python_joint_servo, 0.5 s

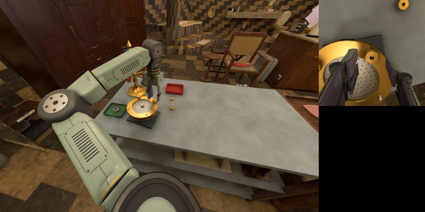R joints -51 103 74 99 74 103 164, 712 -2 144, 0 0 -100, -59 -81 0, 44. Torso joints 591. Base. Head -3 44. Camera 238 -5 524, 72 -4 -69, -5 -100 0
arm.servo_j([-0.894, 1.797, 1.295, 1.736, 1.295, 1.799, 2.862])
arm.gripper.move(0.044)
torso.move(0.591)
base.move(0.000, 0.000, 0.000)
head.move(-0.055, 0.766)

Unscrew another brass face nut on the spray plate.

arm.servo_j([-0.900, 1.761, 1.328, 1.768, 1.332, 1.768, 2.881])
head.move(-0.056, 0.765)
